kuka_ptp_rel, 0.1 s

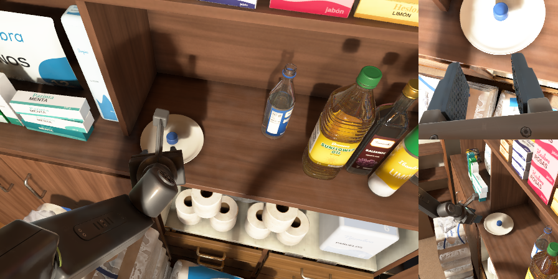R joints 8 16 129 -65 -22 -136, 482 -23 145, 70 25 -67, 34 -94 0, 47. Camera 161 -189 705, 57 11 -82, 20 -98 1

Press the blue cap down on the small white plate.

; hold
